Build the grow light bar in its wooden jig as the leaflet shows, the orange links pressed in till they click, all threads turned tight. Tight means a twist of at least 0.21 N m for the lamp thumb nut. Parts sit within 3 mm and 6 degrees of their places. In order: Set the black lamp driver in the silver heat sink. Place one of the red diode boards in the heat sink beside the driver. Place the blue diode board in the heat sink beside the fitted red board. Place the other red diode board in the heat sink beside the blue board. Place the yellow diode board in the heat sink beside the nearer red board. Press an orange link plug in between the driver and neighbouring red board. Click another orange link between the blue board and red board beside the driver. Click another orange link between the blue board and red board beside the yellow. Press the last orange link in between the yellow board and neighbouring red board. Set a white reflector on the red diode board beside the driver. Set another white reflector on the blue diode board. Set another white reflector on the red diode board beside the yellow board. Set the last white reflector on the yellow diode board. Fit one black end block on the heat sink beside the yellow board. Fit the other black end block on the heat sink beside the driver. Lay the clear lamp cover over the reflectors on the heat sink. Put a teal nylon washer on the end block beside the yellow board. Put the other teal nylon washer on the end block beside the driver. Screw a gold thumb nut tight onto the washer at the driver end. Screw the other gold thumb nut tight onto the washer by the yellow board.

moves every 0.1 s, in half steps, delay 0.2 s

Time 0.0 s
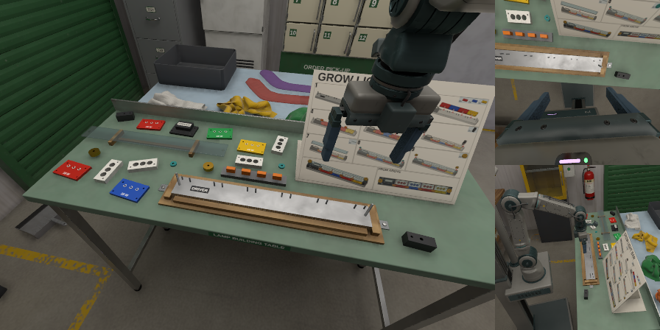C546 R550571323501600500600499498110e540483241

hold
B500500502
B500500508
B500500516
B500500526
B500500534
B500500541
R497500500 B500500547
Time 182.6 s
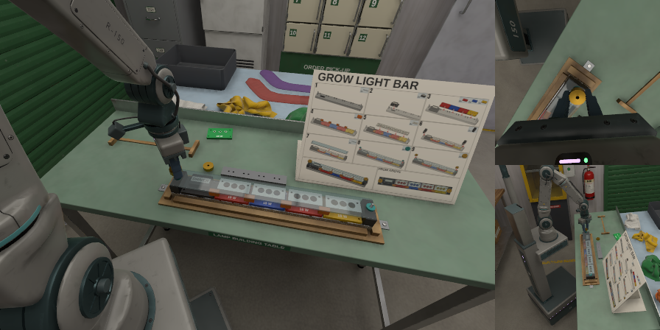C546 R456610350500600501449499586029e442485294

R500504500
R500504500
R501506499
R500508500
R500508500
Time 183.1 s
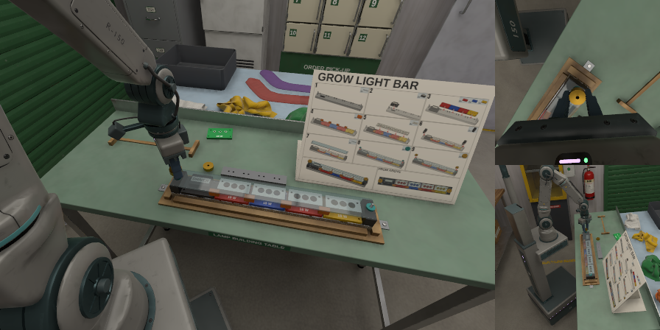C546 R456610350500600501449499586029e442485294

R500506500
R500504500
hold
hold
R500502500500546500500
R500502500500594500500
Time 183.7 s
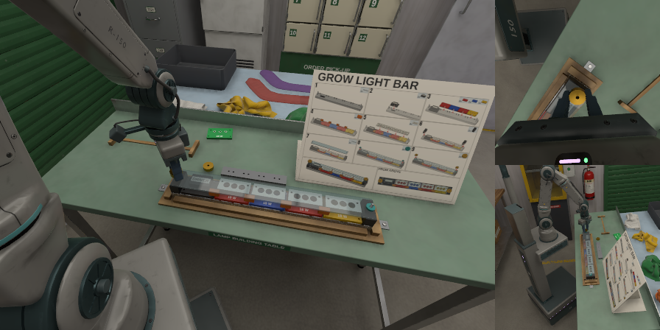C546 R456612350500600500449500586029e442486295

R500502500500614500500
R500502500500616500500
R500502500500618500500
R500502500500618500500
R500502500499618499500
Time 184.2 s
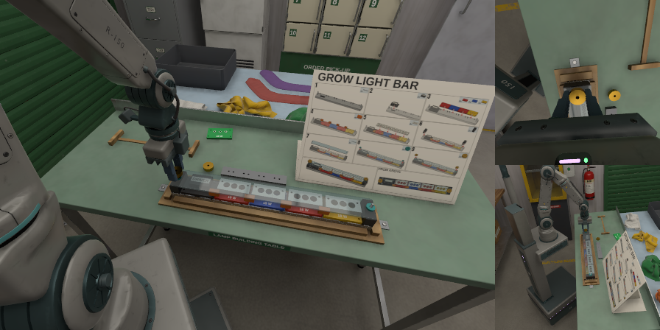C546 R456612350500600501532499595029e441486296

R500502500499618499500
R500502500500618500500
R500502500500616500500
R500502500499616499500
R500502500499616499500
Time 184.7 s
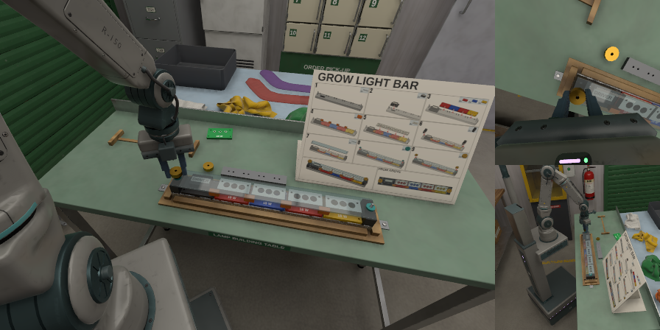C546 R456612350500600500599500517029e438486296

R500502500499618499500
R500502500499618499500
R500502500499616499500e475504508
R500502500499616499500
R500502500500616500500
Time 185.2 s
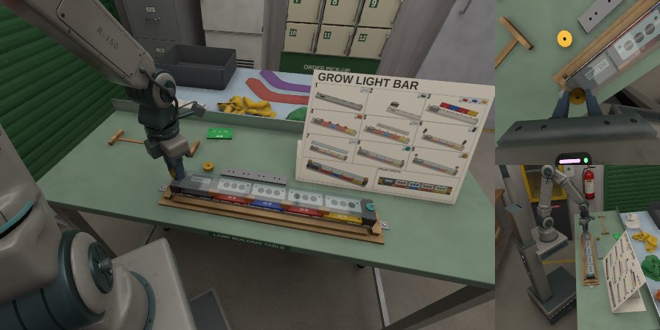C546 R456612350500600500562500421029e435486297

R500502500500616500500
R500502500500616500500
R500502500500616500500
R500502500500616500500e456512515
R501502501500616500500
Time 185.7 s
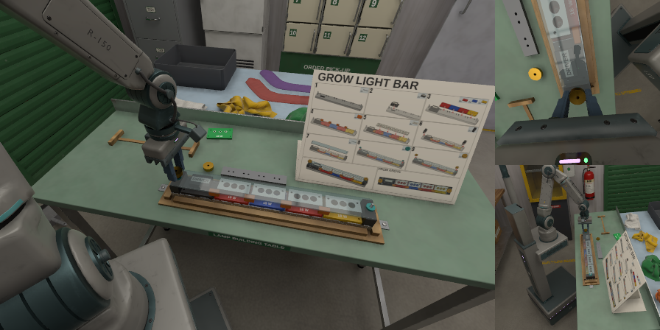C546 R456612350500600500461500408029e428488299

R501502501500616500500
R501500501500608500500
R501500501500570500500
hold
hold
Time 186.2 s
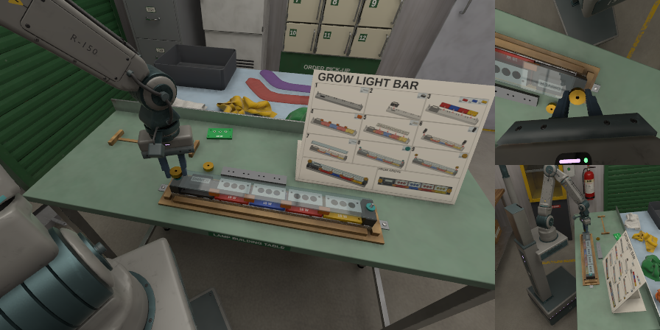C546 R455612350499600500401499484029e416491302

hold
R501500501500454500512
R500502500500408500500
R500502500500388500500
R500500500500386500500
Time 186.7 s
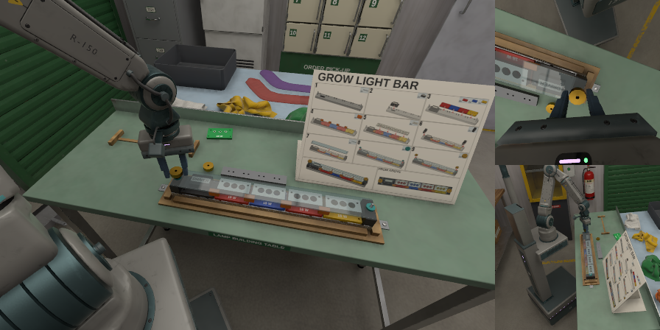C546 R456612350499600500406499467041e416491302

R500498500500386500500
R500498500499388501500
R500500500499388501500
R500500500500388500500
R500500500500388500500
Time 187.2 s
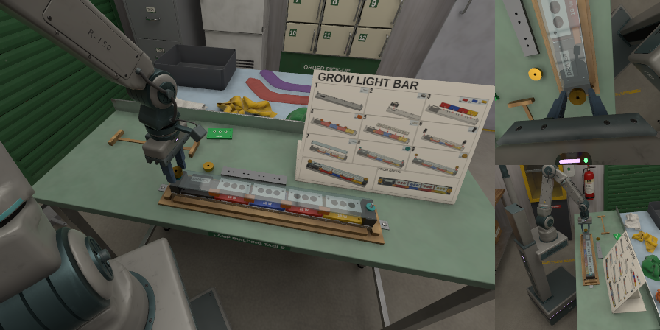C546 R456612350500600499481499402041e428488299

R499500499500388500500
R500500500500388500500
R500500500500388500500
R500500500500388500500
R500500500500388500500
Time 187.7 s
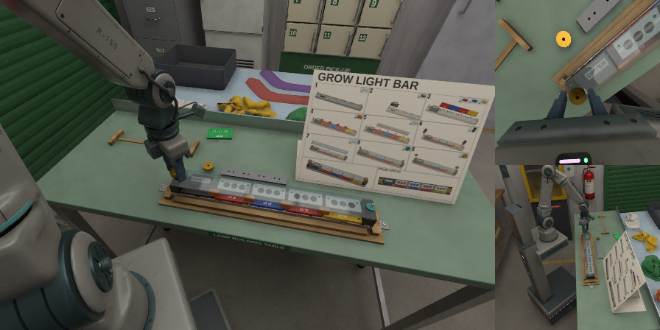C546 R456612350501600500576499435041e435486297

R500500500500388500500
R500500500500388500500
R500500500500386500500
R500500500500386500500
R500500500500388500500
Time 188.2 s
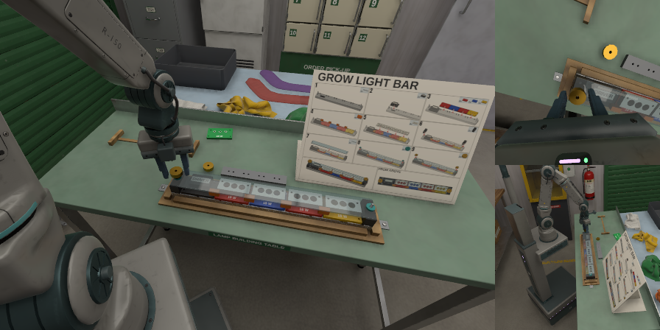C546 R456612350501600501595499532041e439486296

R500500500500388500500
R500500500500388500500
R500500500500388500500
R500500500500386500500
R500500500500402500460
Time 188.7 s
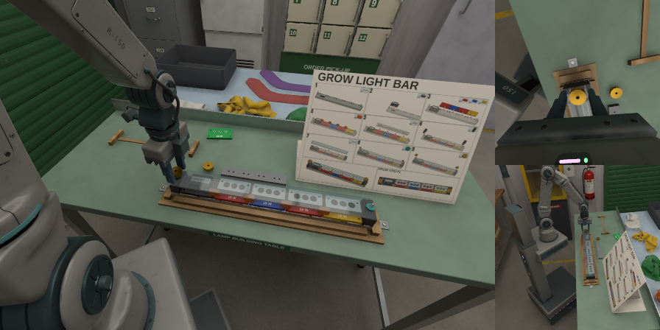C546 R456612350500600501519499598041e441486296

R500500500500482500500
R500500500500566500500
R500500500500608500500
R500500500500616500500
R500500500500616500500e483502503
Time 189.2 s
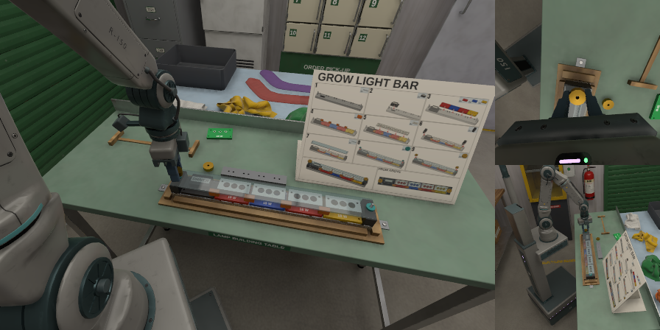C546 R456612350500600501503499600029e442486296

R500500500500616500500
R500500500499616499500
R500498500500616500500
R500498500500616500500
R500498500500616500500
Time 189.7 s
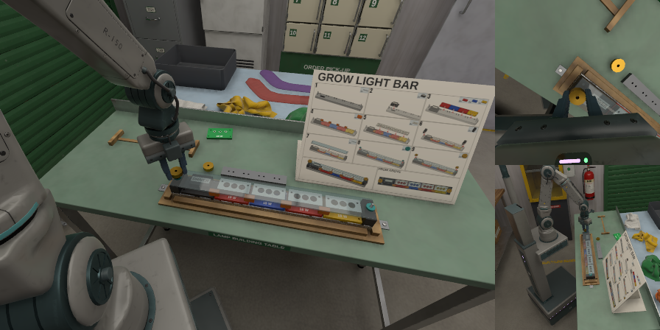C546 R456612350501600500589499545029e439486296

R500498500500616500500
R500498500500616500500
R500498500500616500500
R500498500500616500500
R500498500500616500500
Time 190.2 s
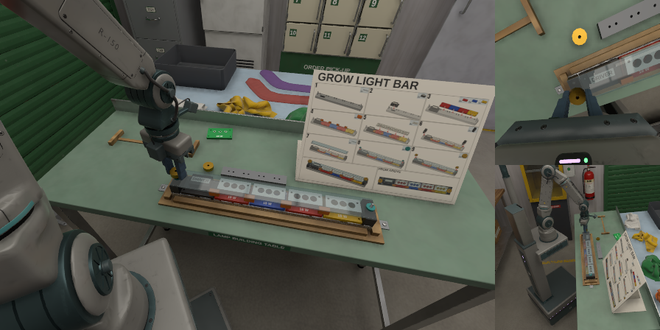C546 R456612350500600500582500443029e436486297

R500498500500616500500
R500498500500616500500e472504508
R500498500500616500500
R500498500500614500500
R500498500500614500500
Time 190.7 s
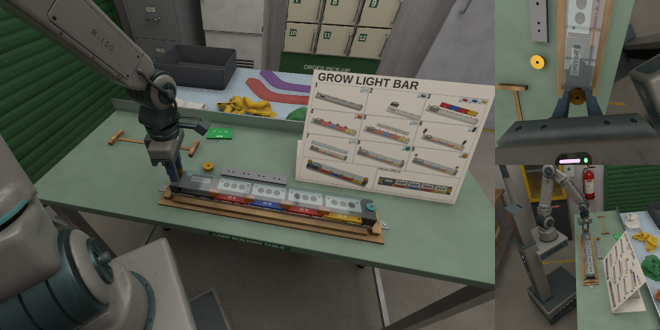C546 R456612350500600499489499401029e430487299

R501498501500616500500
R501498501500616500500
R501498501500616500500
R501498501500616500500
R501498501500616500500
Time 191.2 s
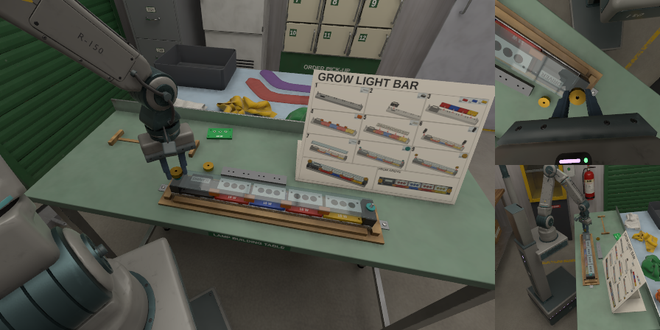C546 R455613350499600500407499462029e421490302

R501498501500608500500
R501496501500566500500
R501496501500524500500
hold
hold
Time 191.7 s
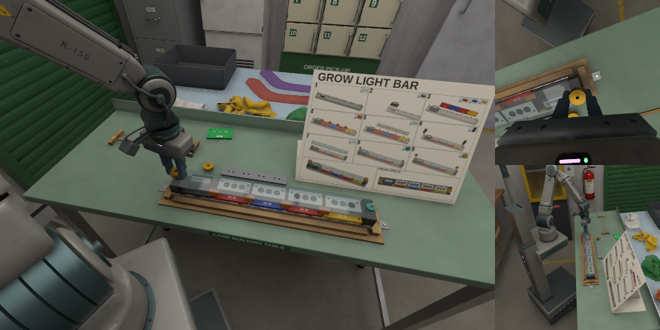C546 R455613350499600500410499543029e407496306

R501498501500452500512
R500498500500406500500
R501498499500386500500
R501500499500386500500
R500500500499386499500
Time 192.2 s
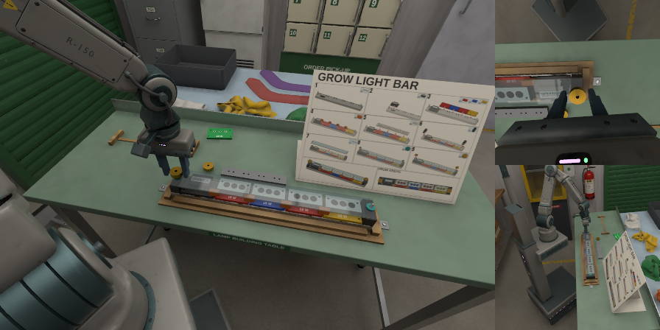C546 R456612350499600500400499502041e412493304

R499500499500388500500
R499500499500388500500
R501500499500388500500
R500500500500388500500
R500500500499388501500
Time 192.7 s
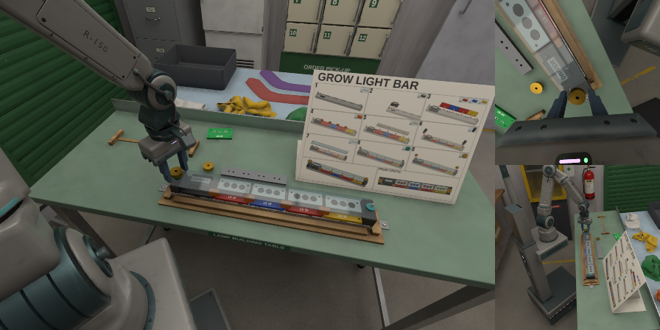C546 R456612350500600500449500414041e425488300

R500500500499386501500
R500500500500386500500
R500500500500388500500
R500500500500388500500
R500500500500388500500
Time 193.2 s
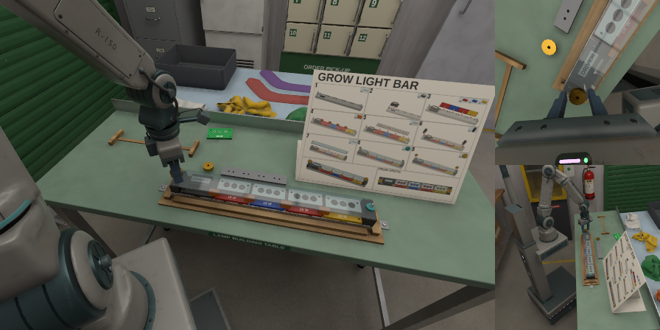C546 R456612350500600500549500413041e433487298

R499500499500388500500
R500500500500388500500
R500500500500386500500
R500500500500386500500
R500500500500388500500
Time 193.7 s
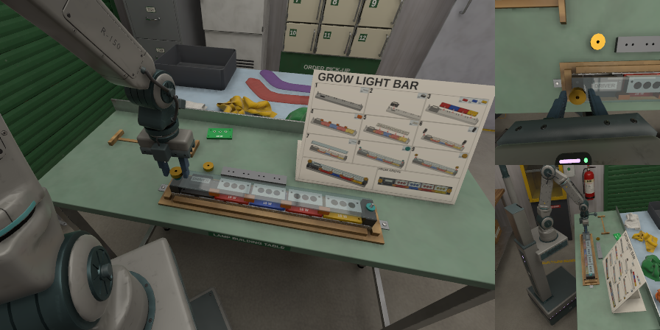C546 R456612350501600500600499499041e438486297

R500500500500388500500
R500500500500388500500
R500500500500386500500
R500500500500386500500
R500500500500388500500
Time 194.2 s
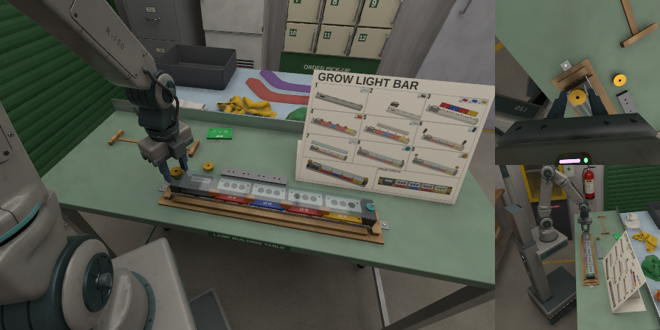C546 R456612350500600501551499586041e441486296

R500500500500404500460
R500500500500480500500
R500500500500566500500
R500500500500608500500
R500500500500616500500
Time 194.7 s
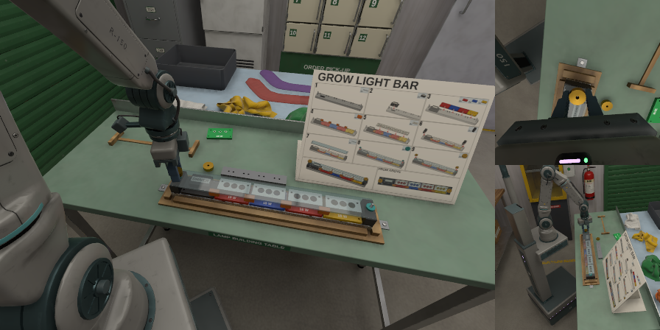C546 R456612350500600501495499600030e443486296

R500500500500616500500
R500500500500616500500e482502504
R500500500500616500500
R500500500500616500500
R500500500500616500500
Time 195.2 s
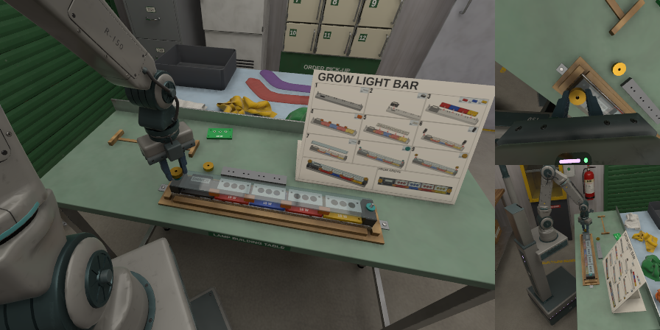C546 R456612350500600500585499553030e440486296

R500500500500616500500
R500500500500616500500
R500500500500616500500
R500500500500616500500
R500500500500616500500
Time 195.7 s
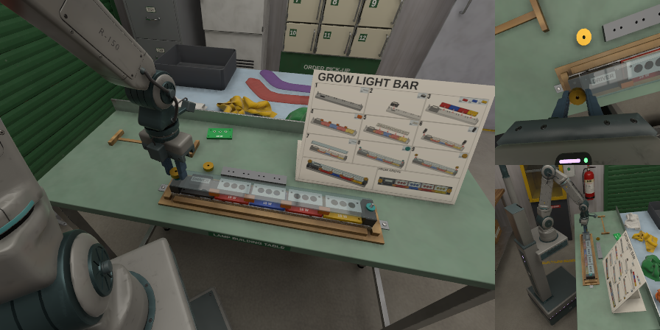C546 R456613350500600500587500450030e436486297

R500500500500616500500
R500500500500616500500
R500500500500616500500
R500500500500616500500
R501500501500616500500
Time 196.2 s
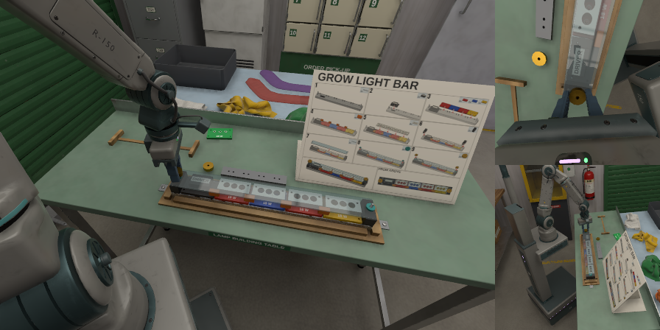C546 R456613350500600500498500400030e431487299

R501500501500614500500e458512511
R501498501500614500500
R501498501500616500500
R500498500500616500500
R501498501500616500500
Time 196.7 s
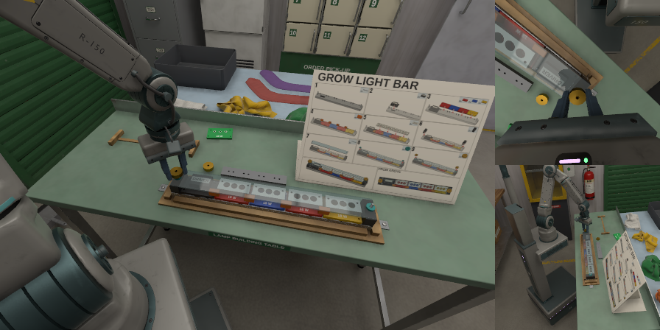C546 R455613350499600500411499454030e422490301

R501498501500616500500
R501498501500608500500
R501498501501568499500
hold
hold
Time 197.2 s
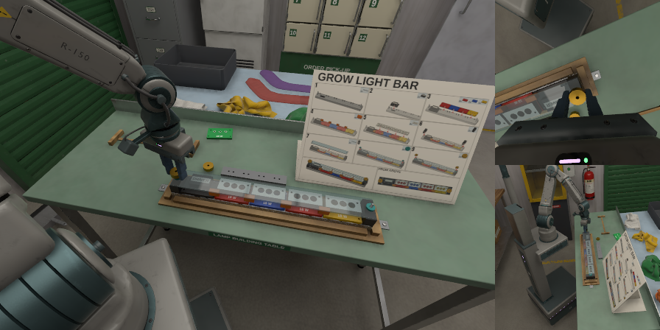C546 R455613350499600500414499551030e406497306

hold
R501498501500452500511
R500498500500404500500
R500498500499384501500
R499500499499384499500
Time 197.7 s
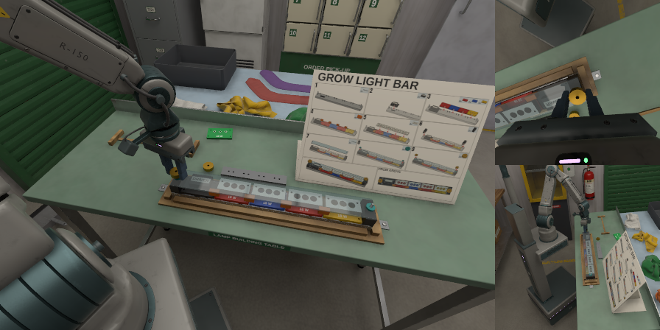C546 R455613350499600501406499535041e406496306

R500502500500384500500
R500500497500386500500
R501500499500386500500
R499500499500386500500
R500500500499386501500
